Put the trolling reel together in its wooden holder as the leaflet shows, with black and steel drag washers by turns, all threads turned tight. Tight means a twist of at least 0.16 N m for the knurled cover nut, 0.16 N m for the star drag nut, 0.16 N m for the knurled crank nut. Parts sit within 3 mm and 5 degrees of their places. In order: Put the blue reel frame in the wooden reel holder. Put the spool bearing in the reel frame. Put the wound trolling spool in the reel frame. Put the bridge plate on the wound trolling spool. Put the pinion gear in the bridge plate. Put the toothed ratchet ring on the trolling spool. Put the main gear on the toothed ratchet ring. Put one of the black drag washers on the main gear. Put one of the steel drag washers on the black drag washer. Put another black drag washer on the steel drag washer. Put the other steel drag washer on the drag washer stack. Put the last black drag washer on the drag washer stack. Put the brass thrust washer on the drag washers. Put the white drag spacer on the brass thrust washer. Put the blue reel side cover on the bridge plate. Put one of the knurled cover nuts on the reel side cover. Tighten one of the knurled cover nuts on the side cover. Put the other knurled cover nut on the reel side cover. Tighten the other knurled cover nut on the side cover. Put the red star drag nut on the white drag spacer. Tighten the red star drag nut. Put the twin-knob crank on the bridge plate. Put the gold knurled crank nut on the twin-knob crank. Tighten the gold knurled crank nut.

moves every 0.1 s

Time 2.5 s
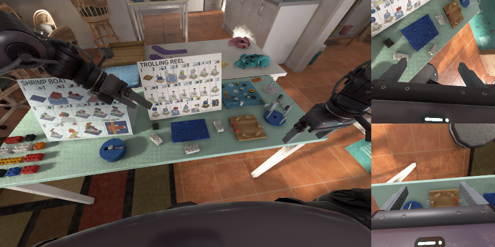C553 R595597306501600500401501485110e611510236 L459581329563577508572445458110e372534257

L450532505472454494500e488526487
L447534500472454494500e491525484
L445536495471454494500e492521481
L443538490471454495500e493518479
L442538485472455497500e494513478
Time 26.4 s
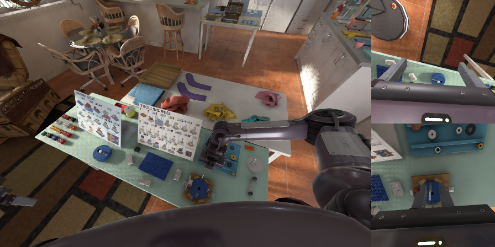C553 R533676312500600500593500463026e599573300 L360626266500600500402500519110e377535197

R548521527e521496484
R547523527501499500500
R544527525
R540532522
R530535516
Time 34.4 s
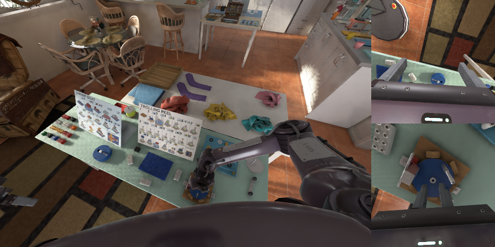C553 R519693290500600500597500524024e584587302 L360626266500600500402500519110e377535197

R500453499
R501453500500499500500
R501459506500493500500
R499466511500486499500
R499474512500485499500
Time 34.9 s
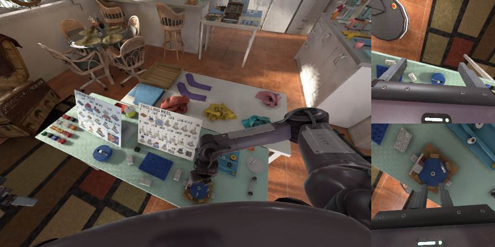C553 R519671294500600501593500537024e587576306 L360626266500600500402500519110e377535197

R499481510500489500500
R500490505500494500500
hold
R502499499
hold
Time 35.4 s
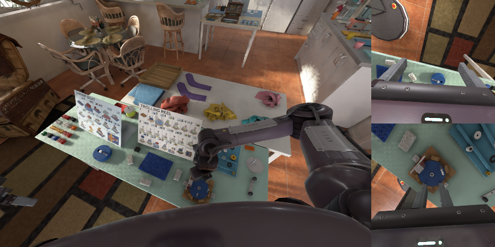C553 R519667295500600500590500544024e587573307 L360626266500600500402500519110e377535197

R501500500
B502503501
B507507502
B512513504
B517518506
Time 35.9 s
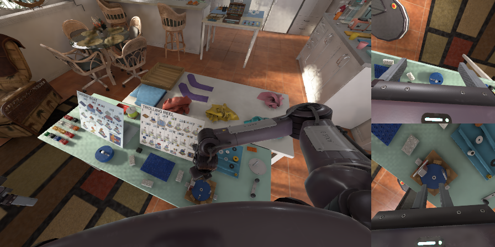C553 R518667296500600500590500544024e587573307 L360626266500600500402500519110e376535198

B522523507
B526527509
B530532510
B533536512
B536540513
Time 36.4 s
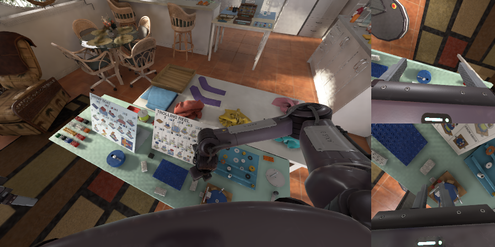C553 R518667296500600500590500544024e589573305 L360626266500600500402500519110e378535196

B539543514
B543545514
B545548515
B546550516
B547552517
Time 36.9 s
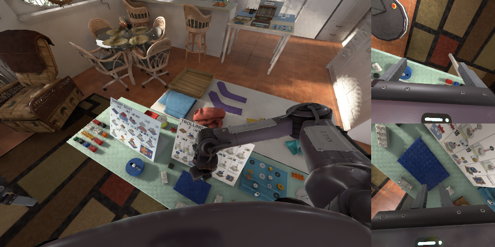C553 R518667296500600500590500544024e591573304 L360626266500600500402500519110e379535196

B548552517
B548553517
B550555517
B548552516
B547550516
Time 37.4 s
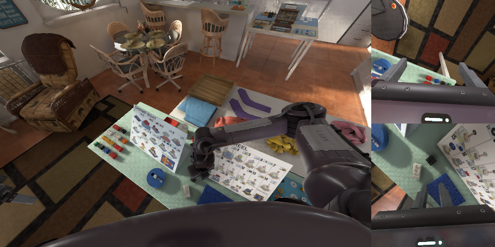C553 R514667299500600500590500544024e583574310 L356626269500600500402500519110e373537202

B545548516
B542545515
B538542513
B537539509
B535539514
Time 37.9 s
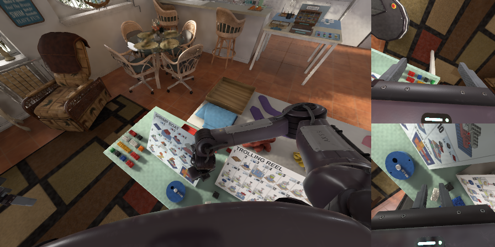C553 R514668297499600501590500544024e581575310 L356626267499600501402499519110e372537201

B531534513
B526528509
B521522507
B517517505
B512512504
